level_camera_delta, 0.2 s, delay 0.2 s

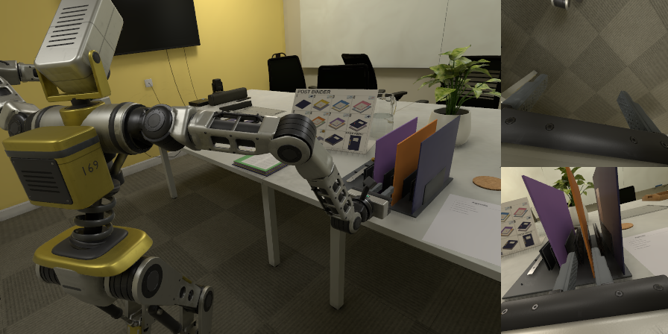R 353 455 773, 75 1 67, 67 1 -75, 24. L -615 273 1128, 0 100 0, -95 0 31, 110. Base. Camera 548, -4 40 91, 99 10 0

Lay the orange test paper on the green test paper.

R509501504500501500500 L500500500 B500500500
